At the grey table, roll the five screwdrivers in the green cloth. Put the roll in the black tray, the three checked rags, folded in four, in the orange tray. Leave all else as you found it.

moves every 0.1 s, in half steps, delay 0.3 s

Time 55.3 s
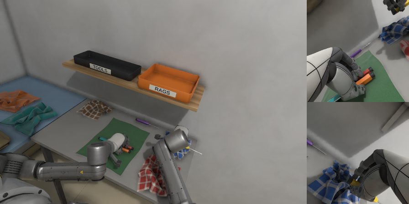C535 R554665402511596525537472589012t516534634i525563636m506562635r489560632e548639280 L487682396514593534462537415021t515469634i525432636m506432635r488433631e385664344

Rt502523492
Rt502523492
Rt502523492
Rt502523492
Rt502523492
Rt502523492
Rt502523492
Rt502523492
Rt502523492
Rt502523492 L496490498
Rt502523492 L496482496
Rt502523492 L495472492
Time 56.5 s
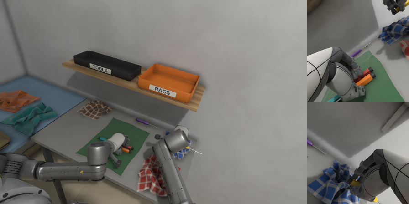C535 R554665402511596525537472589012t516534634i525563636m506562635r489560632e548639280 L487682396514593534462537415025t515470634i525429636m506429635r488428632e385664344

Rt502523492 L493464491
Rt502523492 L476466498
R494498497t502523492 L457472508498502500500e468496521
R478498498t502523492 L430482520496504502500e437494537
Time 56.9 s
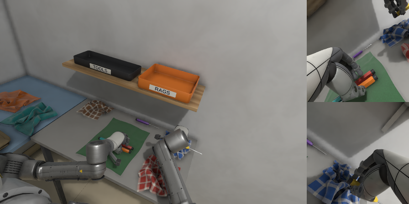C535 R554665402511596525537472589012t516534634i525563636m506562635r489560632e548639280 L486677395514593534462537415025t515470634i525429636m506429635r488428632e385664344

R456500500t502523492 L411488528494504503500e419492535
R432504502502498498500t502523492 L401492532494504503500e414494523
R413506502t502523492 L401492533494504503500e412492516
R405508502502498496500t502523492 L401492532494504503500e412488516
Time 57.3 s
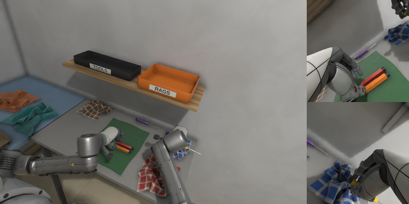C535 R550666402511596525537472589012t516534634i525563636m506562635r489560632e547641280 L474673399514594532460535415025t515470634i525429636m506429635r488428632e374663349

R403506502502498496500t502523492 L403490534494504503500e410482514
R402508501t502523492 L403492534496506504500e409478512
R403508502502498498500t502523492 L403492532496506504500e409474512
R403508502502496498500t502523492 L403492532494504503500e409468510
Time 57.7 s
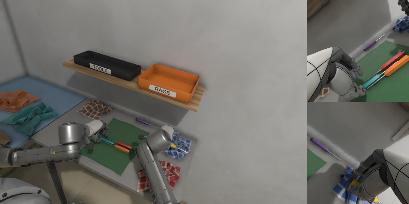C535 R532667403512595527535470589012t516534634i525563636m506562635r489560632e539647283 L454672406513595527457530415025t515470634i525429636m506429635r488428632e355661352

R403508502502496498500t502523492 L403490532494504503500e409462508
R403506502502498498500t502523492 L403492532494504503500e409458506
R403508502502498498500t502523492 L403492532494504503500e409454504
R405508502502498498500t502523492 L403492532494504503500e411446502
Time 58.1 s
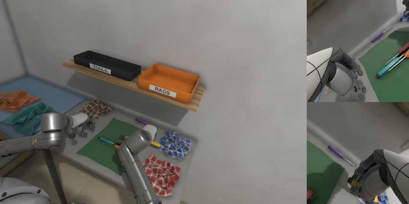C535 R513669403513595529533468589012t516534634i525563636m506562635r489560632e529653287 L434670412512597523453526416025t515470634i525429636m506429635r488428632e336654354

R406508500502496498500t502523492 L405490532496504504500e414440499
R406508500t502523492 L405492532496504504500e416436497
R406506500502498498500t502523492 L407492530496504504500
R405508502502498496500t502523492 L423492525496504502500
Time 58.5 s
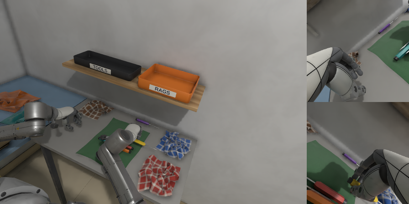C535 R493671404514594531531466589012t516534634i525563636m506562635r489560632e518658292 L414669419510598518449521416025t515470634i525429636m506429635r488428632e317644354

R405508502t502523492e447508528 L446492517496502502500
R408508500502496498500t502523492e468494539 L473494510
R412508500t502523492e470492540 L492498501
R421512503502498498500t502523492e459498531
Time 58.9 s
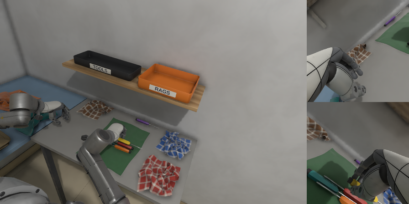C535 R471673405516593532529464589012t516534634i525563636m506562635r489560632e505661297 L397668425509599514447517417025t515470634i525429636m506429635r488428632e303632353

R431514504t502523492e454502522
R453514504t502523492
R476512504t502523492
R490508501t502523492
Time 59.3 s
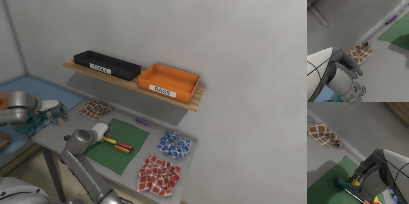C535 R456676406517593534528463589012t516534634i525563636m506562635r489560632e498661303 L397668425509599514447517417025t515470634i525429636m506429635r488428632e303631353

Rt502523492
Rt502523492
Rt502523492
Rt502523492
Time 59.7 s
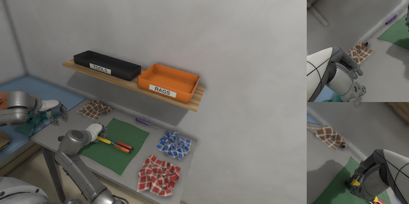C535 R453678407517593534528463589012t516534634i525563636m506562635r489560632e495661304 L397668425509599514447517417025t515470634i525429636m506429635r488428632e303631353

R502498498t502523492
R504498498t502523492
R506498499t502523492 L504498496
Rt502523492
Rt502523492
Rt502523492
